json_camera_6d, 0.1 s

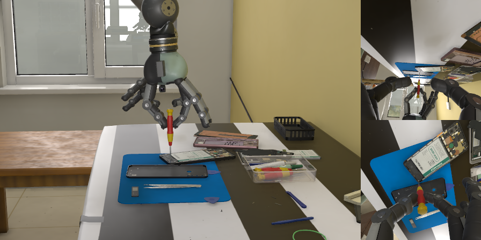R -22 2 1122, 8 98 18, 98 -5 -17, 5, tips 0 -12 144, 23 78 145, 0 11 146, -23 78 145. L -37 -36 1350, 4 84 -54, 100 -1 5, 29, tips 0 25 129, 23 -102 129, 0 -22 131, -23 -103 129. Base. Camera 1051, 0 -97 -22
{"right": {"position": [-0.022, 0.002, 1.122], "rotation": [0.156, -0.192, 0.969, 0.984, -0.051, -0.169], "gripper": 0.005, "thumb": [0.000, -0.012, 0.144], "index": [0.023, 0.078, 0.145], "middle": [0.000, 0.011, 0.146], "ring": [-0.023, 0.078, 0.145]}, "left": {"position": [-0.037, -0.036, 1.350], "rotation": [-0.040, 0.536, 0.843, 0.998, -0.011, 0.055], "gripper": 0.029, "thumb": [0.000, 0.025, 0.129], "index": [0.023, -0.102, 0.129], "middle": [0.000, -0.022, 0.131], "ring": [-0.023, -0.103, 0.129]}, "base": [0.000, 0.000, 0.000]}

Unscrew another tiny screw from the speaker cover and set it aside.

{"right": {"position": [-0.022, 0.002, 1.121], "rotation": [-0.148, -0.192, 0.970, 0.985, -0.118, 0.127], "gripper": 0.000, "thumb": [0.000, 0.005, 0.135], "index": [0.023, 0.078, 0.145], "middle": [0.000, -0.019, 0.130], "ring": [-0.023, 0.078, 0.145]}, "left": {"position": [-0.036, -0.036, 1.350], "rotation": [-0.040, 0.535, 0.844, 0.998, -0.011, 0.055], "gripper": 0.029, "thumb": [0.000, 0.025, 0.129], "index": [0.023, -0.102, 0.129], "middle": [0.000, -0.022, 0.130], "ring": [-0.023, -0.102, 0.130]}, "base": [0.000, 0.000, 0.000]}
